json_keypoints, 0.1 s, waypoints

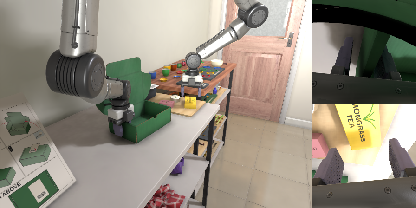R 142 -357 84, 0 1 -100, -86 -51 -1, 74. L 204 68 34, 0 0 -100, 3 -100 0, 35. Base. Camera -389 576 457, 59 -72 -37, -78 -63 -1
{"right": {"points": [141.3, -358.1, 204.3, 181.9, -333.5, 84.6, 101.2, -381.2, 84.1]}, "left": {"points": [203.8, 68.0, 153.8, 204.6, 40.7, 33.8, 202.8, 95.5, 33.9]}, "base": [0.0, 0.0, 0.000]}

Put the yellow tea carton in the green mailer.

{"right": {"points": [159.6, -388.5, 175.2, 198.7, -364.6, 55.4, 120.7, -410.9, 55.0]}, "left": {"points": [201.7, 73.9, 204.5, 202.5, 46.6, 84.4, 200.7, 101.4, 84.5]}, "base": [-0.3, -0.3, 0.000]}
